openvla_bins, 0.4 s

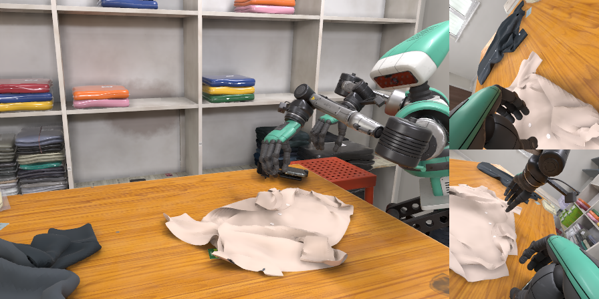R 336 -9 1285, -18 98 12, -91 -12 -39, 40, tips 15 19 125, 21 74 126, -1 74 128, -13 75 121, -27 77 109. L 147 54 1118, 6 99 11, 90 -10 43, 36, tips 15 -21 125, 21 -72 125, 4 -72 125, -12 -73 121, -27 -74 109. Camera 484, 1 -96 -27

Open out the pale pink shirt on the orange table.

128 128 128 128 128 128 107 128 128 128 128 128 128 128 128 128 128 128 128 128 128 128 128 130 128 126 143 134 117 128 131 128 128 125 128 128 125 128 128 125 128 128 125 128
